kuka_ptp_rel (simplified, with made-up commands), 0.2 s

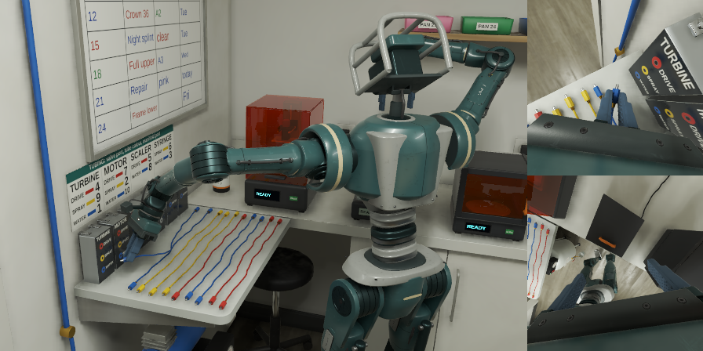R joints -12 133 44 109 139 -96 44, 334 -250 427, 0 0 -100, 0 -100 0, 110. L joints 47 102 -77 95 63 -65 106, 264 693 81, -7 50 -87, 99 13 0, 12. Torso joints 499. Base. Camera -1064 913 773, 85 -41 -33, -42 -91 2

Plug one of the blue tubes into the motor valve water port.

R: PTP_REL {A1 -0.08, A2 -0.09, A3 -0.08, A4 0.22, A5 -0.13, A6 0.20, A7 0.05}
L: PTP_REL {A1 0.56, A2 2.00, A3 -1.12, A4 4.10, A5 -2.45, A6 4.96, A7 -6.52}
L: GRIP(0.0)
SET_torso({t1 1.5})
